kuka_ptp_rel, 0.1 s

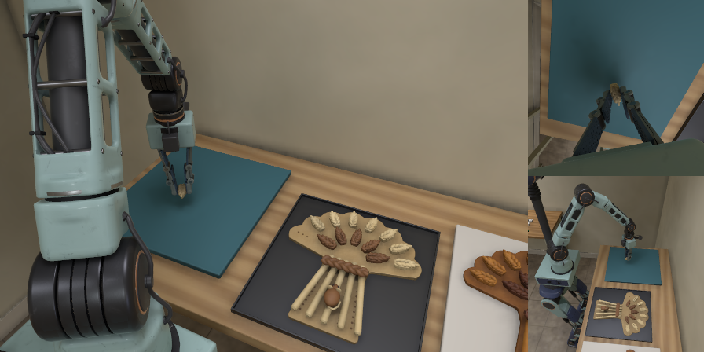R joints -33 29 -8 109 6 41 -10, 446 209 80, 1 1 -100, 53 -85 0, 21. Torso joints 385. Base. Camera -148 -301 674, 72 35 -60, 43 -90 -1

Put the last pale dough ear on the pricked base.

PTP_REL {A1 0.15, A2 -0.84, A3 -2.31, A4 0.89, A5 1.39, A6 0.19, A7 3.50}
GRIP(21.1)
